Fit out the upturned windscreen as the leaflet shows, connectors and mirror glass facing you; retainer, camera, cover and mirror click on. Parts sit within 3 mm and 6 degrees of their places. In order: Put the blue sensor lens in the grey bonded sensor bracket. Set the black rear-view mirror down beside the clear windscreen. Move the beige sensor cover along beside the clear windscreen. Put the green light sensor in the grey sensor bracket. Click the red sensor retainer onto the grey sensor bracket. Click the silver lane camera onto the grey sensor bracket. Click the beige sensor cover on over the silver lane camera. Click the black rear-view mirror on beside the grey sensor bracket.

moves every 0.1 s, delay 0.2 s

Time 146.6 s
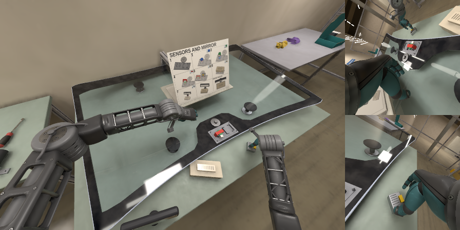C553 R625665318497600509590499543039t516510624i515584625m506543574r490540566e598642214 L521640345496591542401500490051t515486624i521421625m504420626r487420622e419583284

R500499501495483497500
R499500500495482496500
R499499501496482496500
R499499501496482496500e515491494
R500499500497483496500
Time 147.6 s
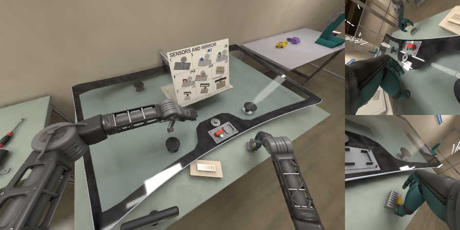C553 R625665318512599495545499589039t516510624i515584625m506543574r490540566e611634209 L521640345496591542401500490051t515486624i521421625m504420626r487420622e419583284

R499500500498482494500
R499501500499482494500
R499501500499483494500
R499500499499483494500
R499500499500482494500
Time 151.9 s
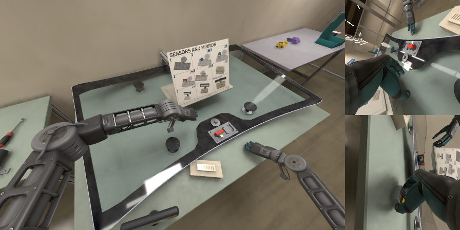C553 R625676317525577558407501538027t516517624i515575625m506543574r490540566e629615196 L521640345496591542401500490051t515486624i521421625m504420626r487420622e419583284

Rt500509499i501491499
Rt500511499i500489499m500500497r500500497
Rt500511498i500489498m500500497r500500497
Rt500512498i501488498m500500497
Rm500500497r500500497
R500497500m500500497
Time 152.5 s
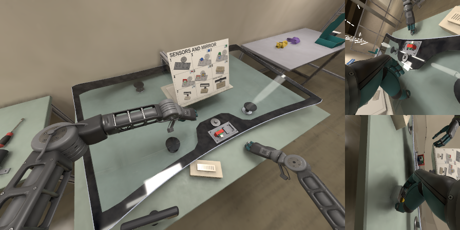C553 R625676317525577558407501538024t515519624i515573625m506543569r490540561e629615196 L521640345496591542401500490051t515486624i521421625m504420626r487420622e419583284

R500486500m500500497r500501497
R500473500
R500467501m500501498r500501498e513476498
R497467503499502500500e512476500
R487472511499508500500
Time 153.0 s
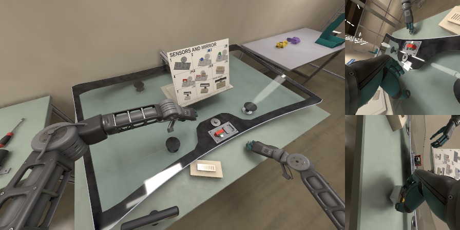C553 R625669317525577558407501538024t515519624i515573625m506543565r490541558e633609195 L521640345496591542401500490051t515486624i521421625m504420626r487420622e419583284

R475478519500514500500m500501499r500501499
R468484523500517500500
R468488524500518501500
R468491524500518501500e477539523
R468492524501518500500
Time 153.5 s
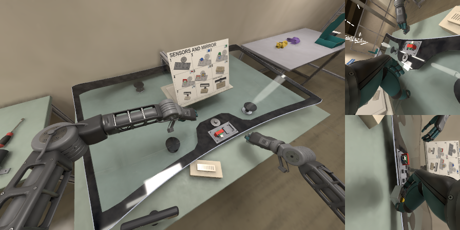C553 R615657325537578551417503556025t515519624i515573625m506545563r490543556e633608202 L521640345496591542401500490051t515486624i521421625m504420626r487420622e419583284

R469493525501519500500
R470495525500519500500
R470498525500518500500
R471500524500517499500
R478507517500513499500
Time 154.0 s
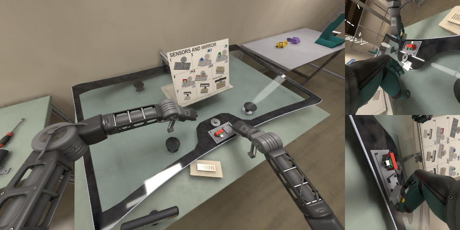C553 R599653337551578536440502580025t515519624i515573625m506545563r490543556e615628219 L521640345496591542401500490051t515486624i521421625m504420626r487420622e419583284

R486512510500508500500
R494511503500504500500
R499504501
hold
hold
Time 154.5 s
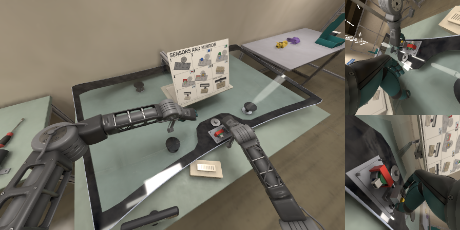C553 R591657343557578527455501589025t515519624i515573625m506545563r490543556e605633226 L521640345496591542401500490051t515486624i521421625m504420626r487420622e419583284

hold
hold
hold
R501505501501500499500
R502509501
R501510500501500499500
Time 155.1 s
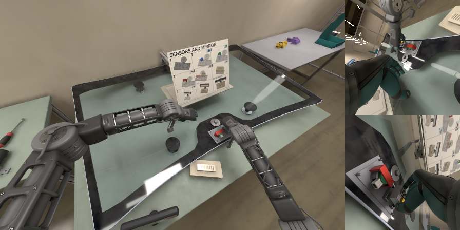C553 R591658344557577528455501589025t515519624i515573625m506545563r490543556e605633226 L521640345496591542401500490051t515486624i521421625m504420626r487420622e419583284

R500508500
hold
hold
hold
hold
